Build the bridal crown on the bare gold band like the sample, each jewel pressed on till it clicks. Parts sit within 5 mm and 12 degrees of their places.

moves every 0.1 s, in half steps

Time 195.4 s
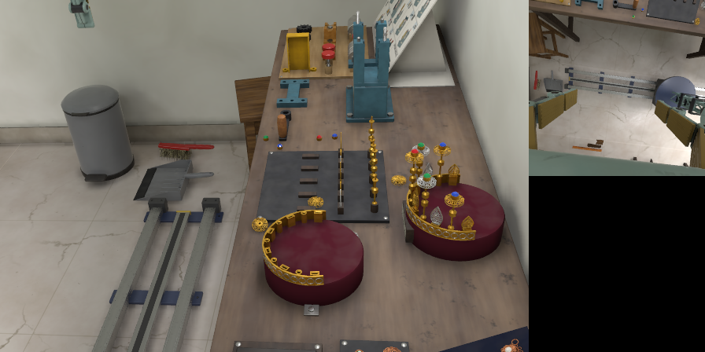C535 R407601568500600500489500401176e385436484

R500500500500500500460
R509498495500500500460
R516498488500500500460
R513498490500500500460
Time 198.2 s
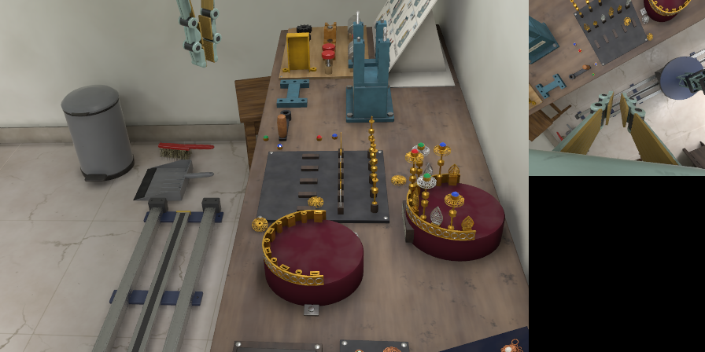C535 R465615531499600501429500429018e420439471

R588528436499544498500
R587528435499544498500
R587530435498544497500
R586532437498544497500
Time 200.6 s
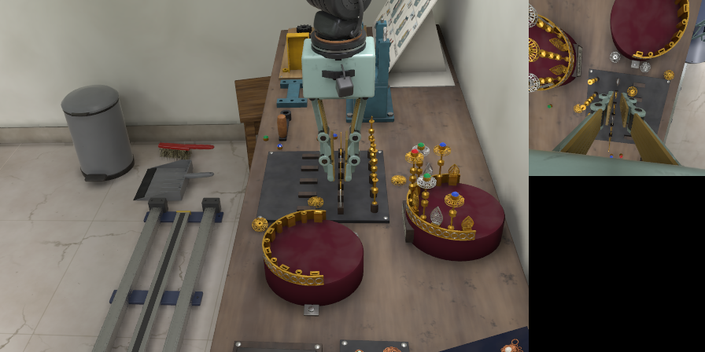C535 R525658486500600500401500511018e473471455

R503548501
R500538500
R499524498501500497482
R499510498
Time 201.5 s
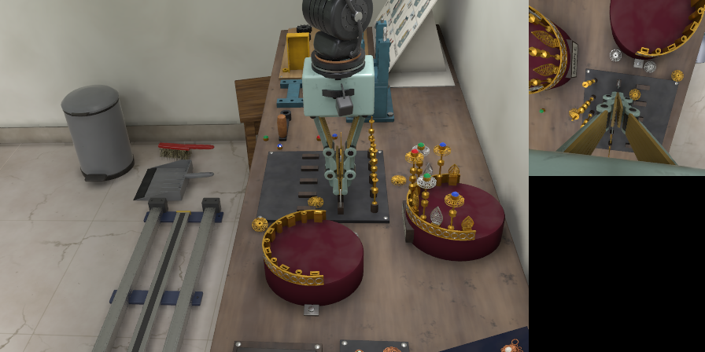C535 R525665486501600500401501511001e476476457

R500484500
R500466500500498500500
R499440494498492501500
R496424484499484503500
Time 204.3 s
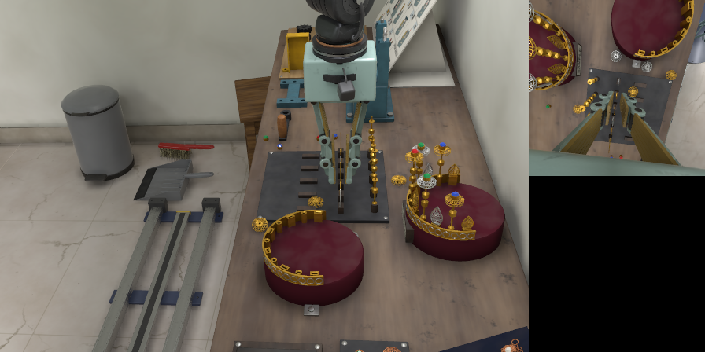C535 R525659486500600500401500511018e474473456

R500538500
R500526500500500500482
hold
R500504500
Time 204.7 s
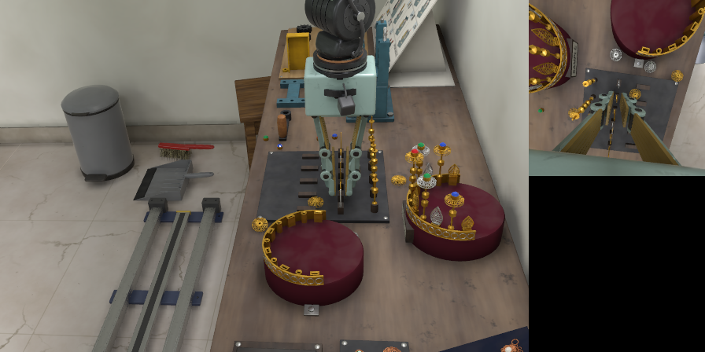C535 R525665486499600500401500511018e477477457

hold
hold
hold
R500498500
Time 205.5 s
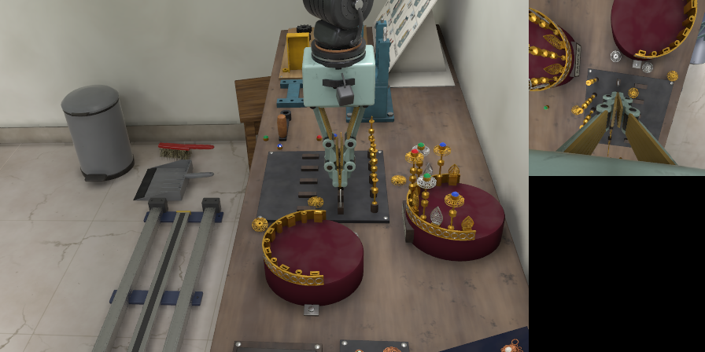C535 R525658486500600500400500509001e474471455

R492414461498464501500
R482420436499446503500
R480438420499436503500
R479454413499430503500
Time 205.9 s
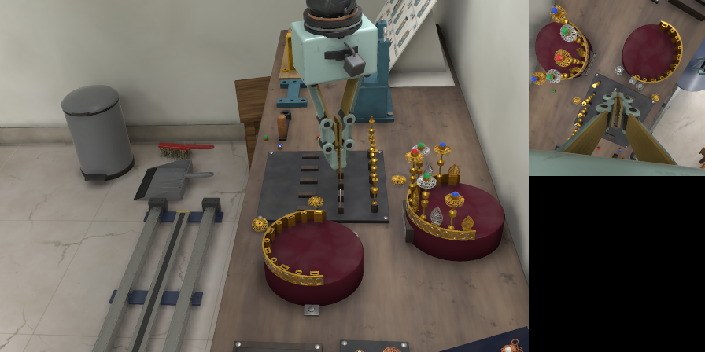C535 R522641474501600501404501473001e467456444

R478470412497430502500
R478480412497430502500
R479488413497430502500
R478496412497428502500
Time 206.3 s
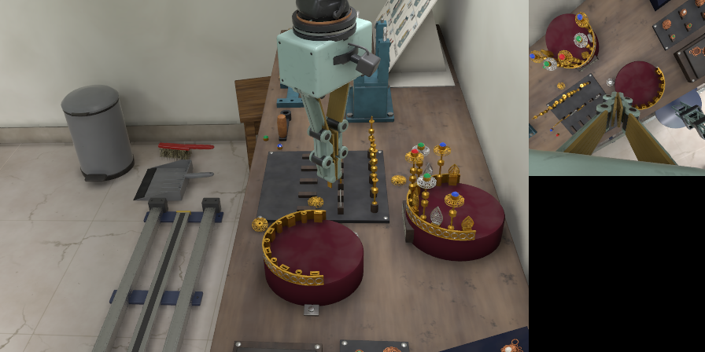C535 R517636455501600502430502428001e464448431

R477502410497430502500
R476508408497432502500
R477518407496436500500
R477528407496442500500
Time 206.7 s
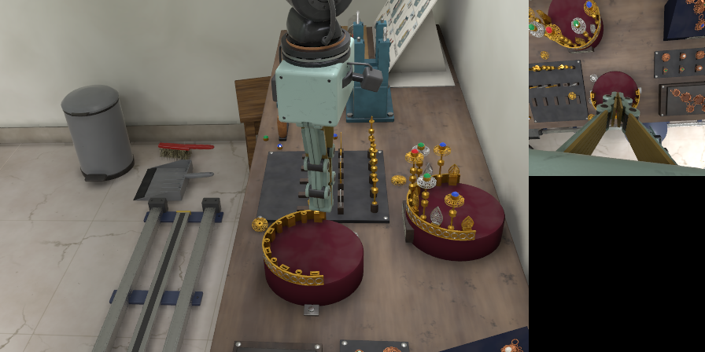C535 R512638436500600501474501403001e466446420

R480540420496456500500
R484546440497472502500
R489542465498486501500
R496532484
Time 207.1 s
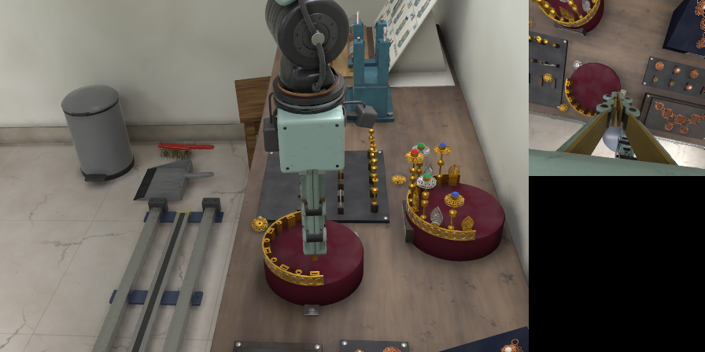C535 R509646422500600501498501400001e472450413

R500518496497500499500
hold
hold
hold
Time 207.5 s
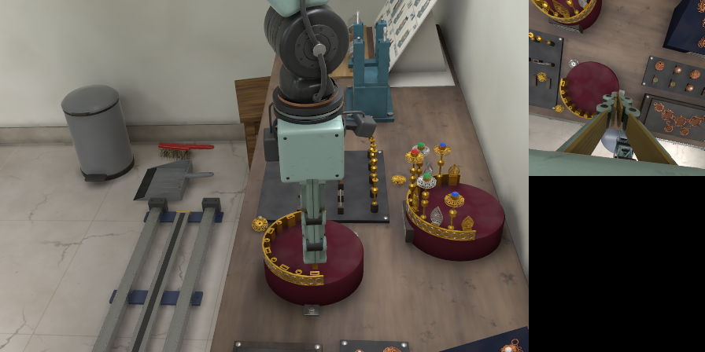C535 R509649422500600500498500400001e474452413

hold
R498508501
R498514501
R500518500
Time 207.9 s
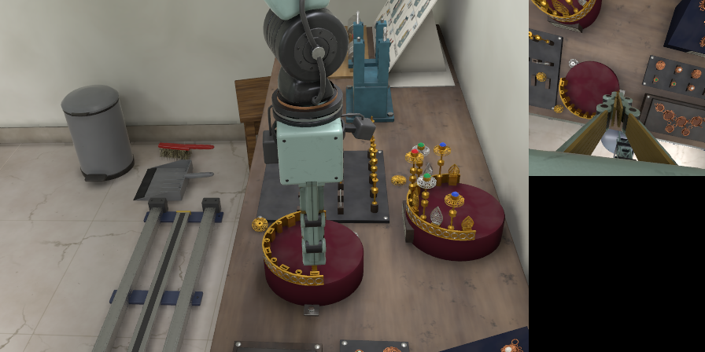C535 R509650422500600500498500400001e475453414

R500516500
R500514500
R500516500
R500514500
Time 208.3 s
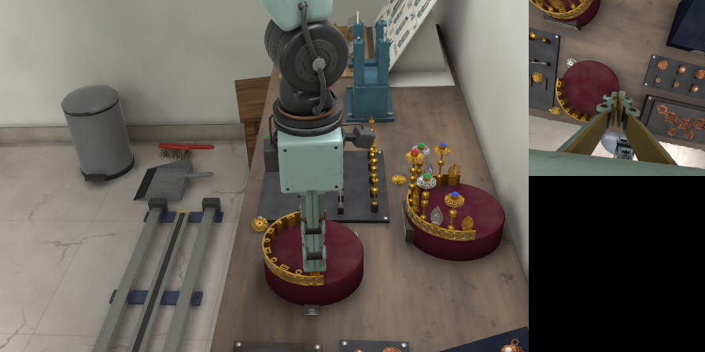C535 R508654422500600500498500400001e477456414

R500512500
hold
R500504500
hold
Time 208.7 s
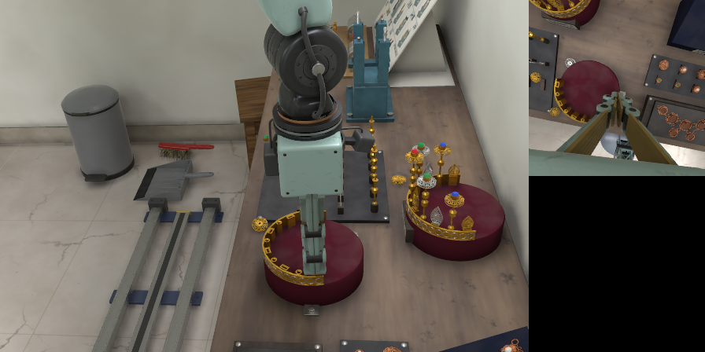C535 R509655422500600500498500400000e478456415

hold
R500504500500500500512
hold
hold
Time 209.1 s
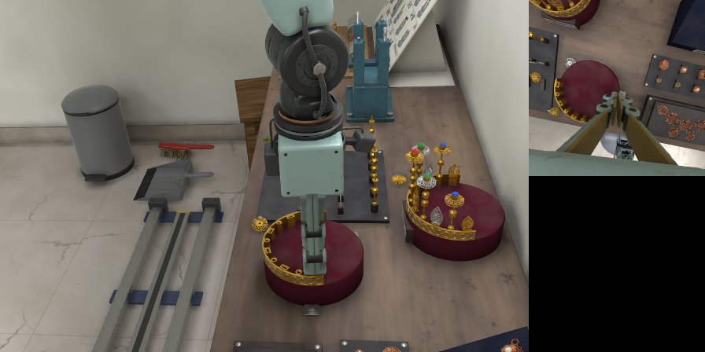C535 R509655422500600500498500400007e478456415

hold
hold
hold
R500492500
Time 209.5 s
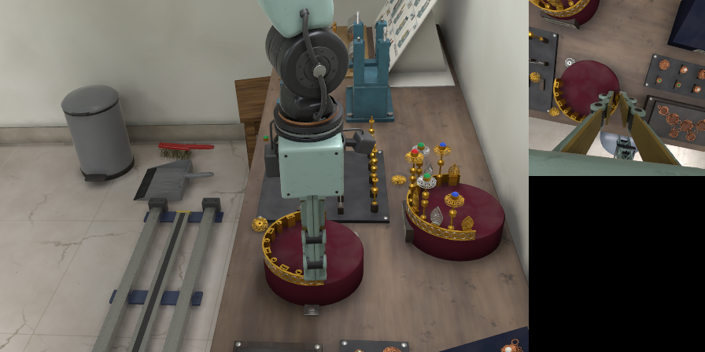C535 R509655422500600500498500400018e478457415

R500478500
R500460504500496500500
R503448514500490500500
R511448540500474500500
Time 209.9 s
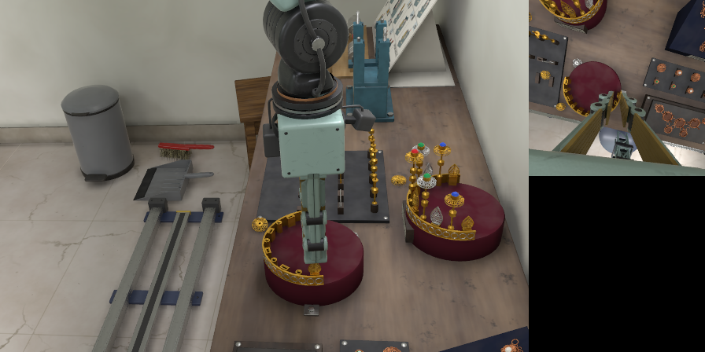C535 R509646424500600500504500400018e473451414

R520460572500452500500
R528478590500436500500
R526492591500428500500
R525504585501426502500
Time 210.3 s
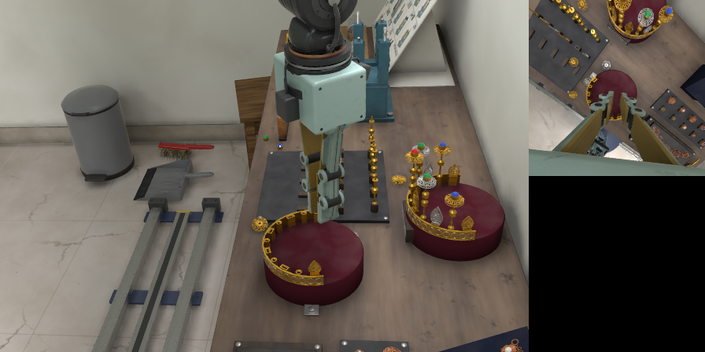C535 R514642442500600499550499413018e468449424

R524512583503424501500
R523516581502424499500
R522520580502426499500
R523524581502428499500
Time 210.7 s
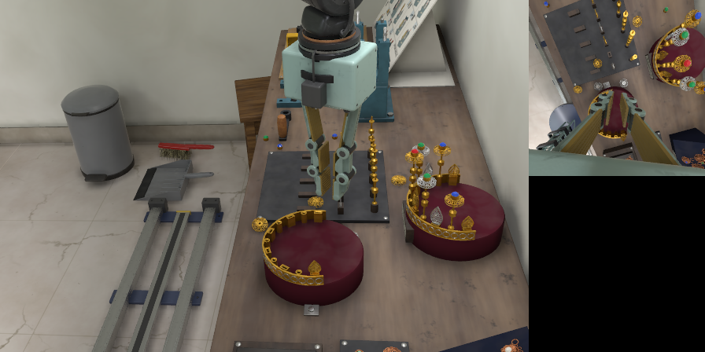C535 R519645459500600498588500453018e469455436

R525532585504432500500
R522536580504444500500
R518538565503462498500
R511534544503480498500
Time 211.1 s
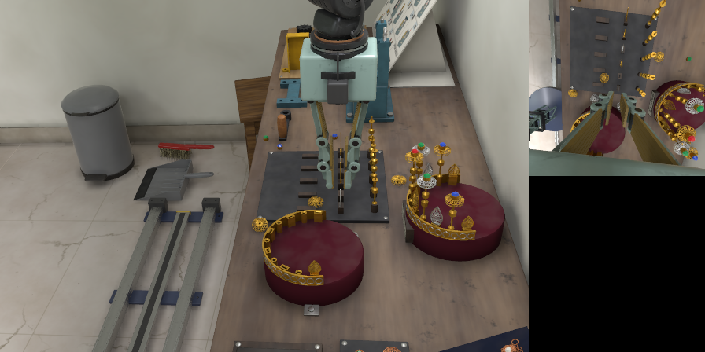C535 R523653475499600499599501488018e472465447

R506526522
R504516507503500498500
hold
hold
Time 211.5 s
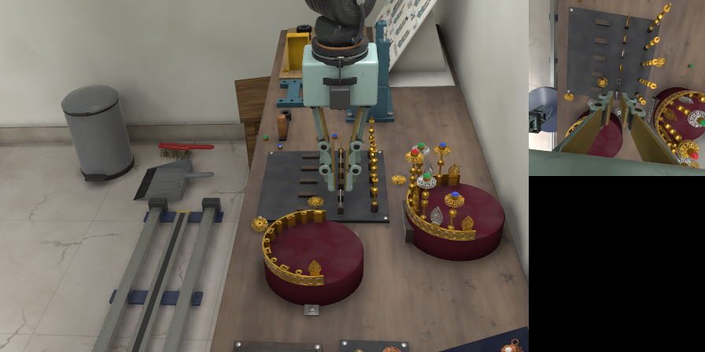C535 R524655477499600500599500489018e474468450

R499500498
hold
R500508500
R500518500
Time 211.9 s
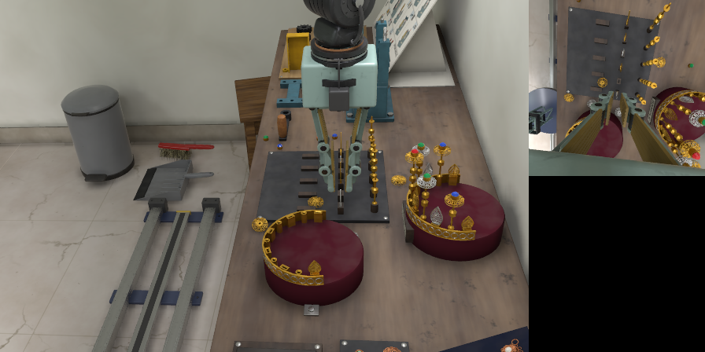C535 R524656477500600500599500489018e474468449

R500532500
R500540500
R500538500
R500526500
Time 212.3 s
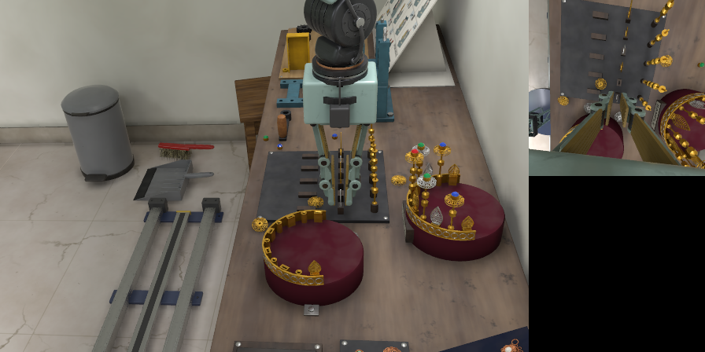C535 R524664477499600500599501489018e478474451

R500512500501500497482
hold
R500502500
hold
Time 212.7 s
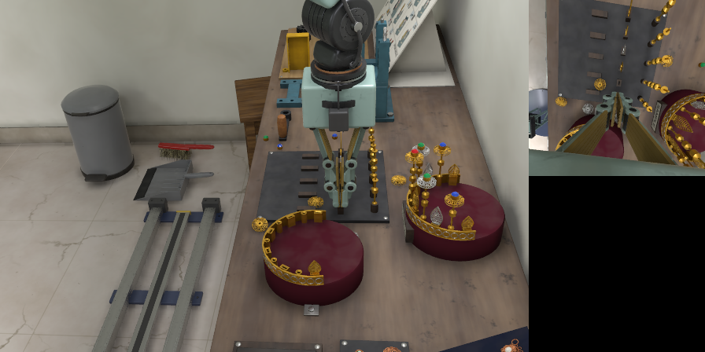C535 R524665477500600500599500489001e478475452

hold
hold
R500492500
R500476500
R496454493500496500500
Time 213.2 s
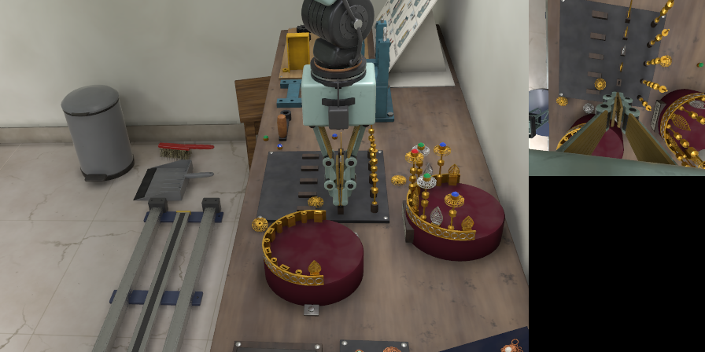C535 R524663477501600500599499489000e477473451

R488434479498490501500
R475430456499476503500
R463438431499460503500
R455452413499448503500
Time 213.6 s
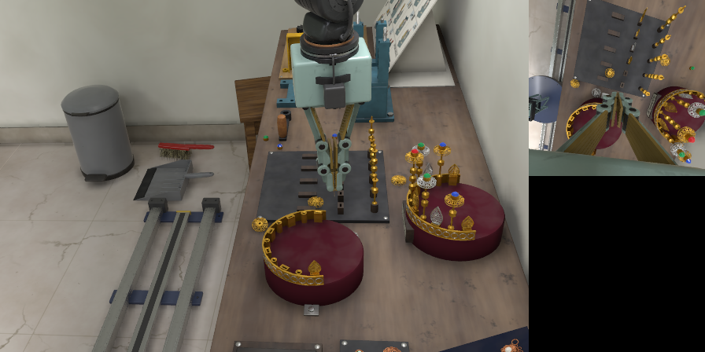C535 R519649468501600501600499507000e470460443

R448464403499440503500
R446476400497434502500
R445484398497432502500
R446492400495438503500
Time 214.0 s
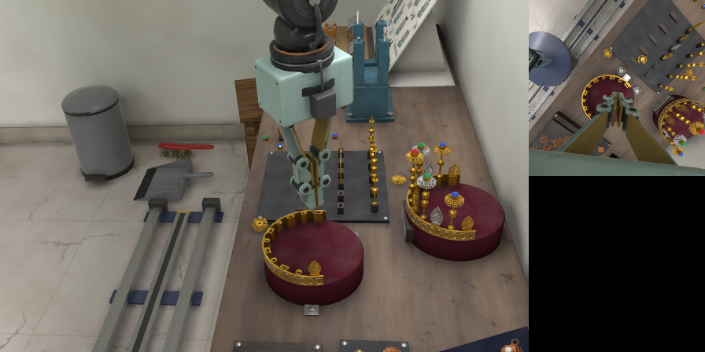C535 R508643447502600502586498552000e466449429

R449502405495446503500
R456514417496458505500
R464522433497472504500
R474526455497486502500
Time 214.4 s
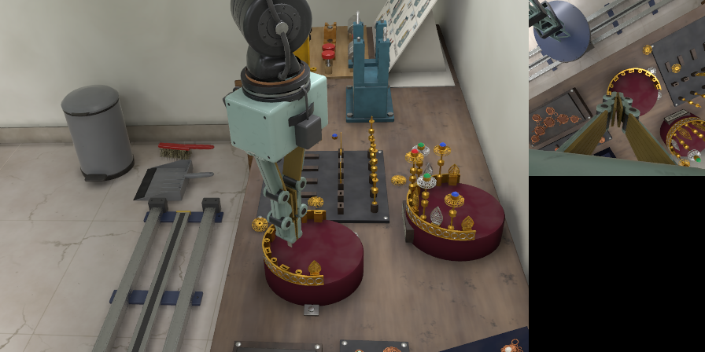C535 R499645429501600501565499576000e467447419

R487524477
R493518492
R499508498498498501500
hold
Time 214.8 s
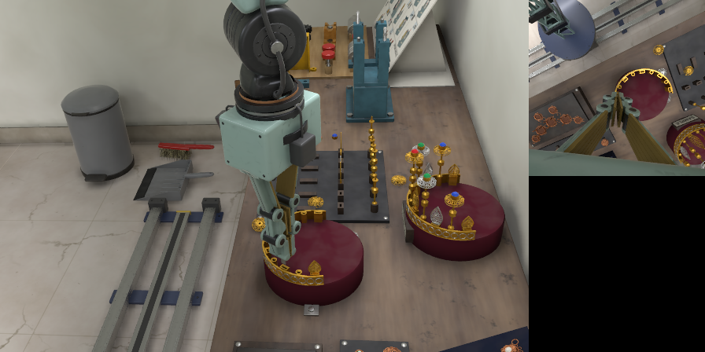C535 R497649426500600500563500577000e470450418

hold
hold
R500508500
R502514499
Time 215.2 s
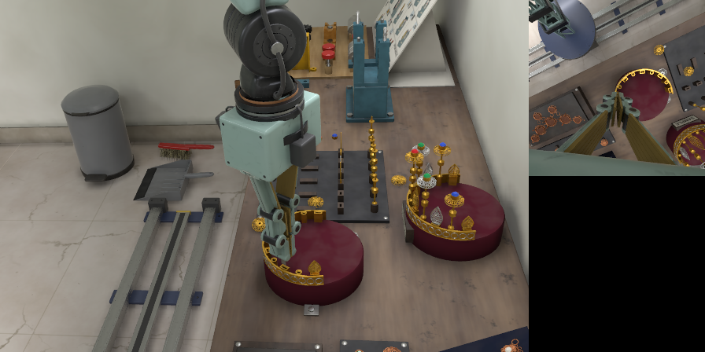C535 R497650426500600500563500578000e470450419

R503518501
R500516500
R498516501
R500518500
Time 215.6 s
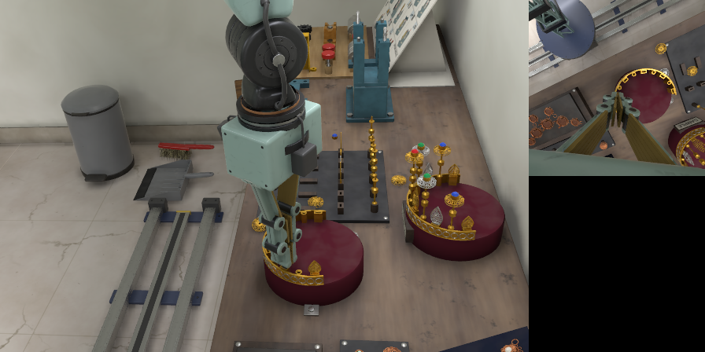C535 R497653426500600500563500578000e473453419

R500514500
R500510500
R500506500
hold
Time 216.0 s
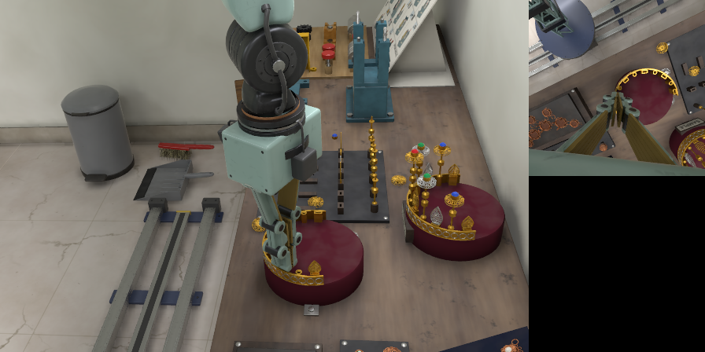C535 R497655426500600500563500578000e475454420

hold
R500504500500502500512
hold
hold
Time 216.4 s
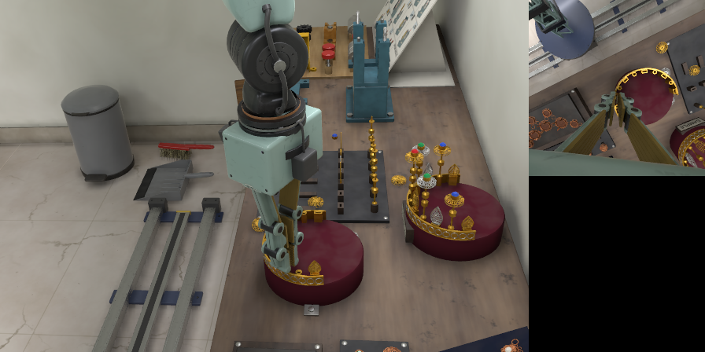C535 R497655426500600500564500577015e475454420

hold
hold
hold
R500492500
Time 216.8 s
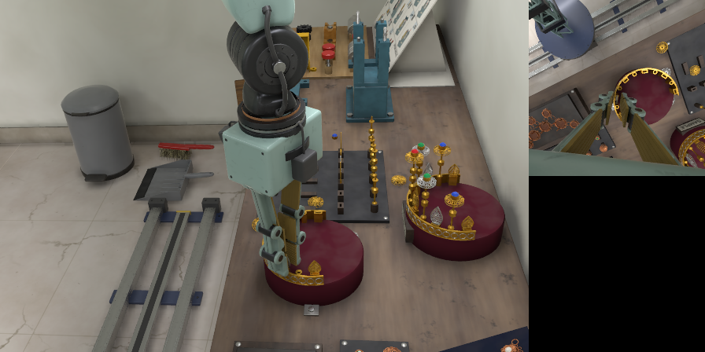C535 R497655426500600500564500577018e475455420

R500478500
R500462500
R501450502
R508446518500504500500
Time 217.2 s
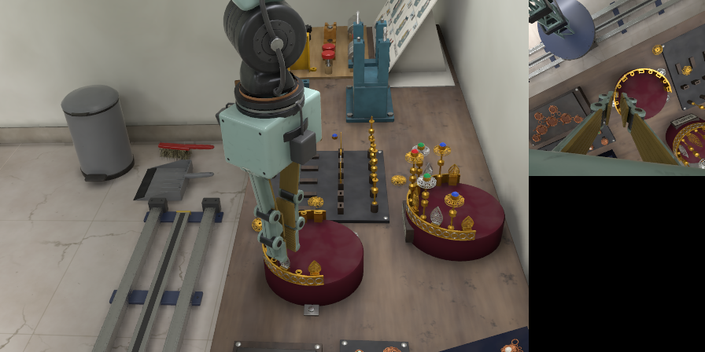C535 R497646426501600500564499577018e469449418

R520448548500514500500
R533460578499526503500
R541476596499536503500
R545492603500542500500
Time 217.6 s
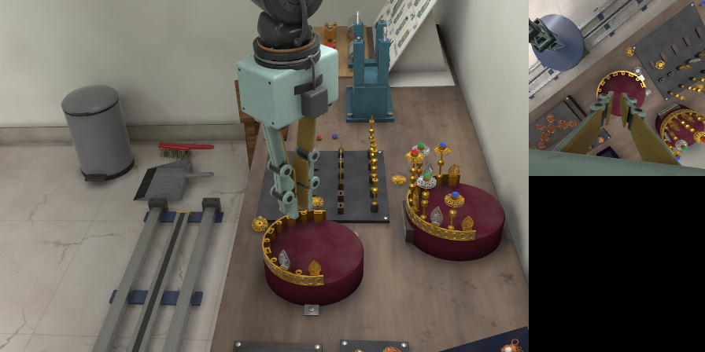C535 R504639443500600499579501562018e463445426

R545504608502548499500
R545510608503552498500
R544514606503554498500
R544518606503554498500
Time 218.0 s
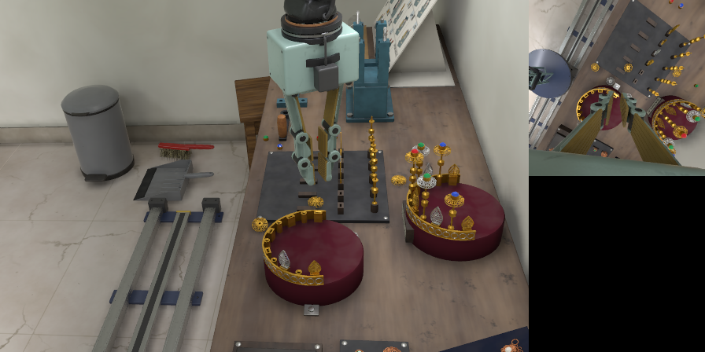C535 R514641466499600498596501527018e464451439

R543524604503552498500
R544530602503546498500
R542532598505540497500
R536534585505530497500
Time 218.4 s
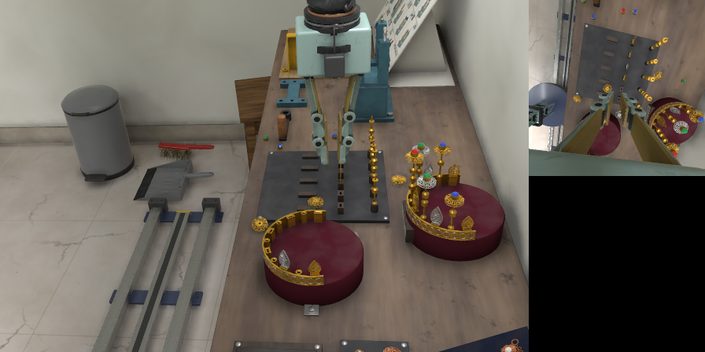C535 R523646487499600498600501495018e467462453

R528534567505518497500
R520532544503508498500
R511526524
R506516510
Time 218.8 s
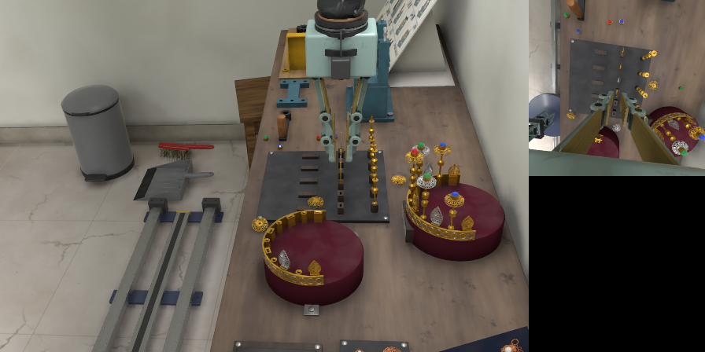C535 R526652496499600499599501489018e470471459

R499508503
hold
hold
hold
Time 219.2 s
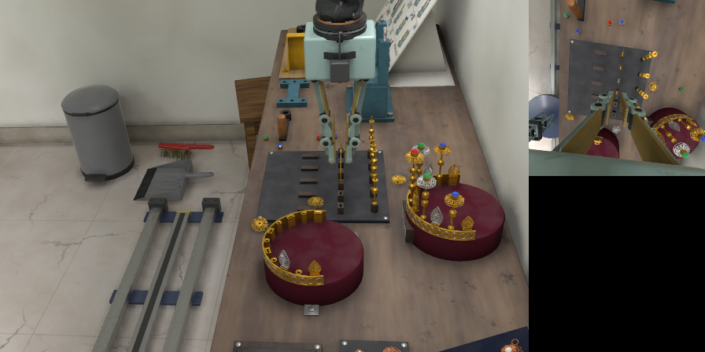C535 R526653496500600500599500489018e471471459

R502516499502500499500
R500534500
R500548500
R501550502
